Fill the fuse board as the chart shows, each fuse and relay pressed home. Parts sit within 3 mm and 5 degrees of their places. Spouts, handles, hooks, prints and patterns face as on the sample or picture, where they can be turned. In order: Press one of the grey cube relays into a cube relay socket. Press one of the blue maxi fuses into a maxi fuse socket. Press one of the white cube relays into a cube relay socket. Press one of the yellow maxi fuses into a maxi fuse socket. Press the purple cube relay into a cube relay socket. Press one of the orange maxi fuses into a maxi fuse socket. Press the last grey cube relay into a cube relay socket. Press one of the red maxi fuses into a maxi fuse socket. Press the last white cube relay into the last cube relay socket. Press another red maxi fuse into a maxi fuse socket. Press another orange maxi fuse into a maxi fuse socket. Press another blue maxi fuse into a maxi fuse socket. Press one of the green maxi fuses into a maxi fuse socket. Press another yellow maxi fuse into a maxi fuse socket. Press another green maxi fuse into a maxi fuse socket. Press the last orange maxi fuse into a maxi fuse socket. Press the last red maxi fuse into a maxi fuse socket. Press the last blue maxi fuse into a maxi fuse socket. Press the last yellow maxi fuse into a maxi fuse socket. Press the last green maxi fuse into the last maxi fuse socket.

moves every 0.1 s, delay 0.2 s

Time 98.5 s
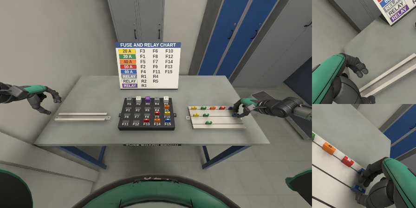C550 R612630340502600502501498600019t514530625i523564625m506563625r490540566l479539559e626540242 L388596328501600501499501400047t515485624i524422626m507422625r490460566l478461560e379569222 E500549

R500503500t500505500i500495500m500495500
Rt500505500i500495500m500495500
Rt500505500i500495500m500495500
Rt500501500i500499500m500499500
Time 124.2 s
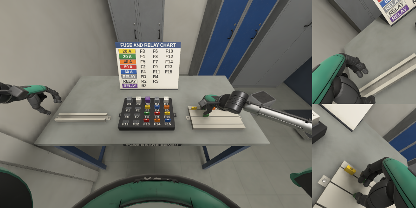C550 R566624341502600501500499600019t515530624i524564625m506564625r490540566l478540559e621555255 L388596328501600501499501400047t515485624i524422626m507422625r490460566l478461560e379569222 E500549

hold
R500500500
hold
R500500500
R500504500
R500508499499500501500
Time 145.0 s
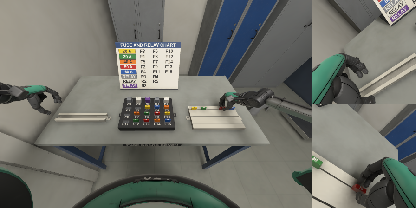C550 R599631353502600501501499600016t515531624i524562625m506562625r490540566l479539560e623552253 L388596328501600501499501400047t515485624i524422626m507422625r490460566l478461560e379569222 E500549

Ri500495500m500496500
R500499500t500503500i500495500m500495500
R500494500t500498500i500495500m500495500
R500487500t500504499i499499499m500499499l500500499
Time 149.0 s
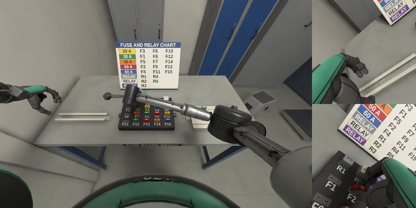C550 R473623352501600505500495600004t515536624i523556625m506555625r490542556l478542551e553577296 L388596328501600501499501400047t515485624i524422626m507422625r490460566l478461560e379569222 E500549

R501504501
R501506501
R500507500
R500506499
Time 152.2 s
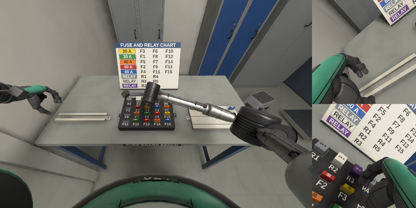C550 R494620352501600506500494600018t515530624i524563625m507563625r490541562l478540556e571576294 L388596328501600501499501400047t515485624i524422626m507422625r490460566l478461560e379569222 E500549

R555501500r500500502e543490480
R555500500499501499500r500500502l500500502
R556500500
R556500501499500500500r500500502
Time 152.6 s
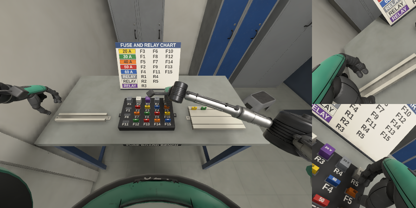C550 R519620352501600505500495600018t515530624i524564625m507563625r490541564l478540558e591573286 L388596328501600501499501400047t515485624i524422626m507422625r490460566l478461560e379569222 E500549

R555500501l501499501
R555500500
R555501500e528477474
R555501500499500500500
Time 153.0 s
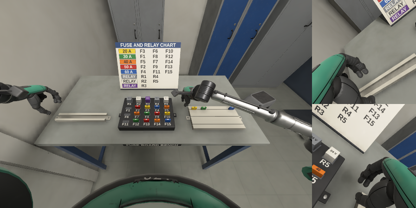C550 R543620352501600504500496600018t515530624i524564625m507563625r490541566l479539559e607566274 L388596328501600501499501400047t515485624i524422626m507422625r490460566l478461560e379569222 E500549

R555501501
R555500501
R555501500
R556501500
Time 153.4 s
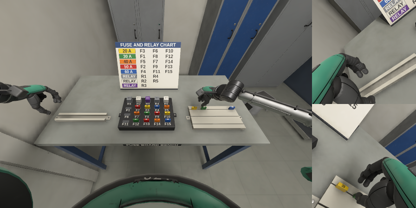C550 R567620352501600503500497600018t515530624i524564625m507563625r490541566l479539560e618557263 L388596327501600501499501400047t515485624i524422626m507422625r490460566l478461560e379569222 E500549

R555502501499500500500
R555505501
R553508501
R547510500500501499500
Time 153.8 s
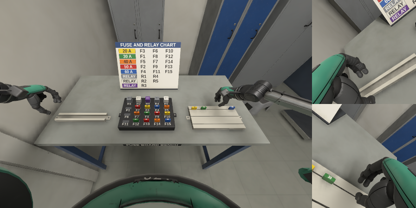C550 R591621352501600502500498600018t515530624i524564625m507563625r490541566l479539560e623549254 L388596328501600501499501400047t515485624i524422626m507422625r490460566l478461560e379569222 E500549

R538510500
R527508500
R517506500499500500500
R509503500
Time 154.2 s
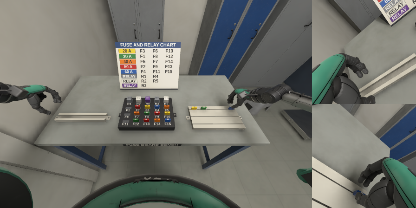C550 R609625352502600502501498600018t515530624i524564625m507563625r490541566l479539560e624546250 L388596328501600501499501400047t515485624i524422626m507422625r490460566l478461560e379569222 E500549

hold
hold
hold
R499504500
R499509500
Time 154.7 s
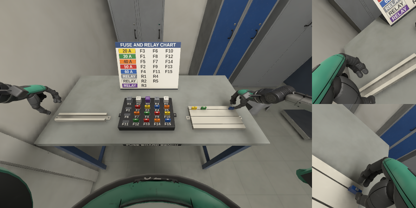C550 R613626352502600501501499600018t515530624i524564625m507563625r490541566l479539560e624547250 L388596327501600501499501400047t515485624i524422626m507422625r490460566l478461560e379569222 E500549

R499511500
R500509500t500501500i500498500m499498500
R500507500t500503500i500495500m499496500
R500505500
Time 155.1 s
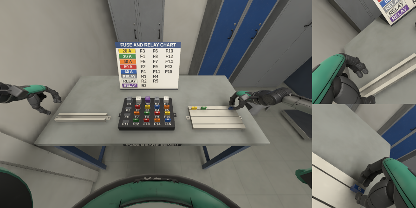C550 R613629352502600501501499600018t515530624i524564625m507563625r490541566l479539560e624548251 L388596328501600501499501400047t515485624i524422626m507422625r490460566l478461560e379569222 E500549

R500503500t500503500i500495500m500496500
R500502500t500503500i500495500m500496500
Ri500495500m500496500
R500499500t500503501i500495500m500496501
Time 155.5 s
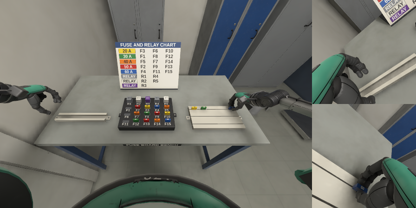C550 R612632352502600501501499600011t515533624i524559625m506559625r490541566l479539560e624549252 L388596328501600501499501400047t515485624i524422626m507422625r490460566l478461560e379569222 E500549

R500494500t500499500i499499499m501500500
R500488500t500505499i499497499m500499499r500500499l500500499
R500477500t501511496i499496498m500497497r500500497l500500497
R497469499t501513495i499495498m499495497l501500497
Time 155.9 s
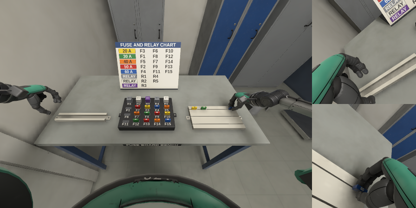C550 R612631352502600501501499600007t515533625i524555626m506556626r490541566l479539560e624549251 L388596327501600501499501400047t515485624i524422626m507422625r490460566l478461560e379569222 E500549

R484469497t501511496r500500497
R467475495t501511497i498493498m499494498r500500497l501501497
R455485493t501511497m500494498
R449494492r499500497
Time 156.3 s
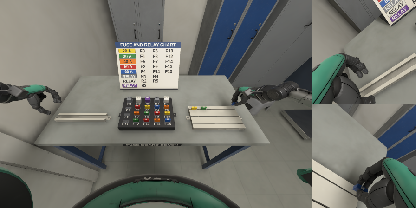C550 R610620352502600501501499600005t515536623i524555625m506556625r491540563l479539557e625545249 L388596328501600501499501400047t515485624i524422626m507422625r490460566l478461560e379569222 E500549

R446499492r499500497l500500498e497506510
R446501492
R446500492r500501497l500500498
R447501491500499500500
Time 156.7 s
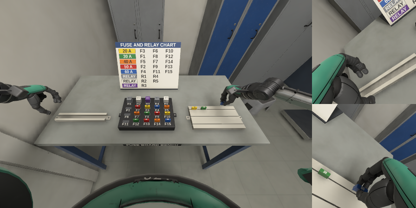C550 R589616349502600501501499600005t515535624i523555626m506555625r490540560l479540554e625546251 L388596328501600501499501400047t515485624i524422626m507422625r490460566l478461560e379569222 E500549

R447500492
R446500492r500501499l500501499
R446500492
R446500491e481520527
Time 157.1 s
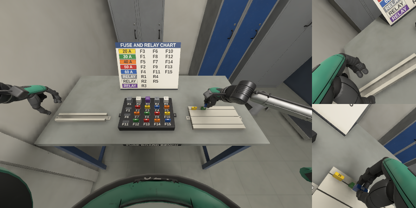C550 R565616345502600502500498600005t515535624i523555626m506555625r490541557l479540552e621553258 L388596328501600501499501400047t515485624i524422626m507422625r490460566l478461560e379569222 E500549

R447500491r500501499l500501499
R447499492
R447500492
R447500492
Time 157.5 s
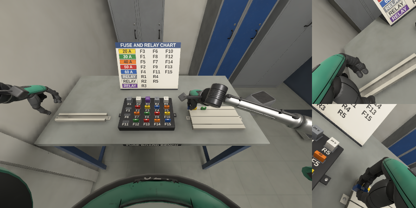C550 R542616342502600502500498600005t515535624i523555626m506555625r490542557l478541551e613562269 L388596328501600501499501400047t515485624i524422626m507422625r490460566l478461560e379569222 E500549

R446500492e463518527
R446499491e460515526
R447499491e458514523
R447499492501499501500e455513520
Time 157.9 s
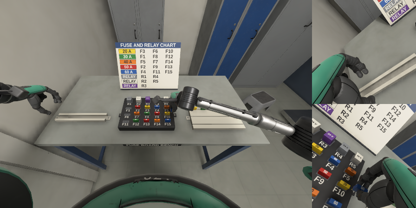C550 R519617339502600502500498600005t515535624i523555626m506555625r490542556l478542551e598572281 L388596328501600501499501400047t515485624i524422626m507422625r490460566l478461560e379569222 E500549

R446500492e453511517
R447500491e451508515
R447499491e450505512
R447500492e449503508
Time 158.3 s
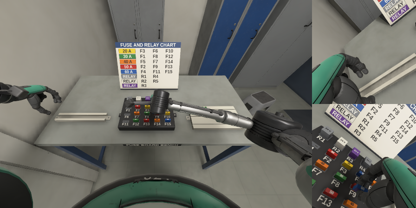C550 R495616335501600502500498600004t515535624i523555626m506555625r490542556l478542551e578577290 L388596327501600501499501400047t515485624i524422626m507422625r490460566l478461560e379569222 E500549

R447500492e449501505
R449501491e451500502
R459508493e461501498
R472513496e475498499
